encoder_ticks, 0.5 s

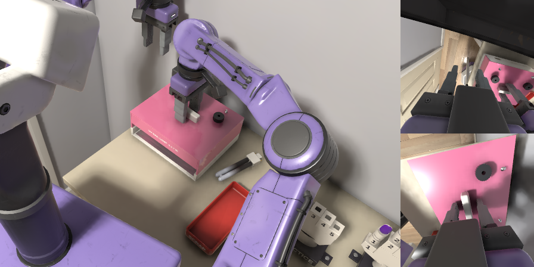R joints 125 7 64 76 -21 -97 9, 514 17 106, 0 0 -100, 98 -21 0, 44. L joints 134 2 19 50 17 -103 38, 627 176 167, 0 0 -100, -13 -99 0, 44. Torso joints 578. Base. Camera -64 -229 749, 62 22 -75, 45 -89 11
3466,2122,2774,2908,1807,941,2152,44,3569,2071,2270,2622,2240,873,2485,44,578,0,0,2048

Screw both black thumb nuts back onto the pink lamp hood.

3488,2143,2811,2868,1858,839,2087,44,3637,2017,2254,2685,2300,885,2699,44,578,0,0,2048
